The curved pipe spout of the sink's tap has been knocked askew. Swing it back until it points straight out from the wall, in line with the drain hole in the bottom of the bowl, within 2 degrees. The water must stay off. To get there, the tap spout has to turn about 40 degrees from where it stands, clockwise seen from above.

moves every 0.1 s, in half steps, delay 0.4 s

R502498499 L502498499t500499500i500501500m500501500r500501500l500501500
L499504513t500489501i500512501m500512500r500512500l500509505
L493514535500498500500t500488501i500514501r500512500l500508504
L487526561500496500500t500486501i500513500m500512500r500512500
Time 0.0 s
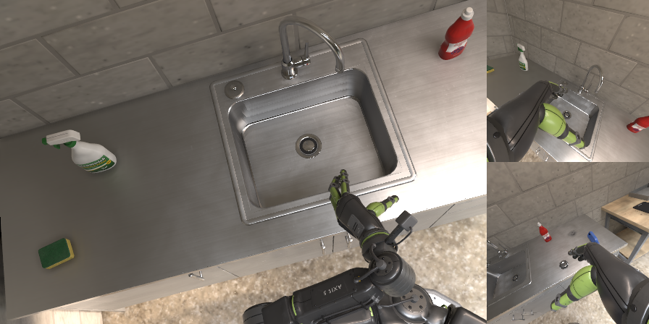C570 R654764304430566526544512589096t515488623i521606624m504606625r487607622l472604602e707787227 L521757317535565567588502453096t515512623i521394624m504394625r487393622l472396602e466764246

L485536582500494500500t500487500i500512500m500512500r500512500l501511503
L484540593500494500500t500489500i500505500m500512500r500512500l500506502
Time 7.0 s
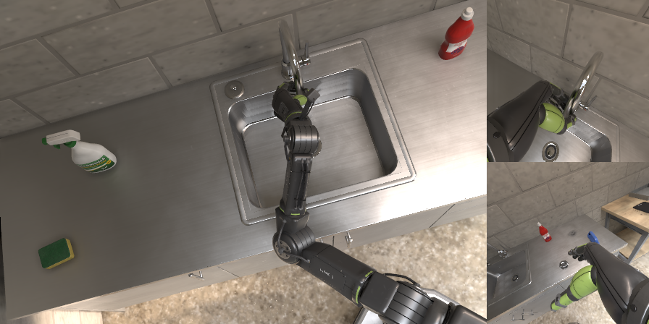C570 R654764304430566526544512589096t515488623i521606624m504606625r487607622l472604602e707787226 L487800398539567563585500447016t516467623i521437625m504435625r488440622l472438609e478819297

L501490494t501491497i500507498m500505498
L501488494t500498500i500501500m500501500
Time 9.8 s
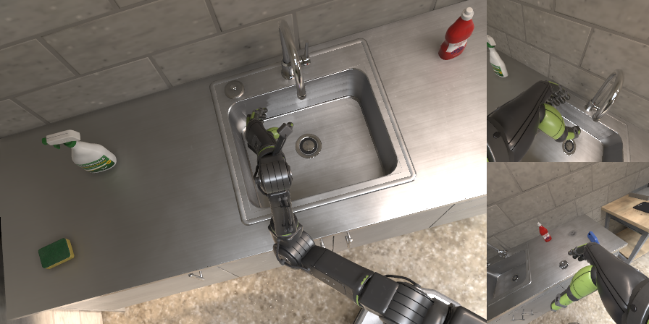C570 R654764304430566526544512589096t515488623i521606624m504606625r487607622l472604602e707787227 L471786372539568562585499447060t515491624i521416625m504416625r487415622l472414609e478823294

done
